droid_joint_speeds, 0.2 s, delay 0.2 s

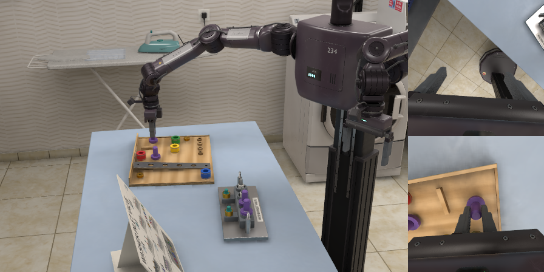R joints 81 73 -123 46 -56 25 -63, 363 -693 912, 0 0 -100, -71 -71 0, 19. L joints -11 129 16 119 -70 33 135, 400 344 1197, 0 0 -100, 0 -100 0, 110. Torso joints 854. Base. Camera 1603 1032 1861, -60 -68 -42, -74 67 -2

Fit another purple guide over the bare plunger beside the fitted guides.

[0.35, 0.24, 0.09, 0.41, -0.30, -0.35, -0.03, 0.90, 0.01, 0.00, -0.01, 0.00, 0.00, 0.00, 0.00, 0.00, 0.000, 0.000, 0.000, 0.00]
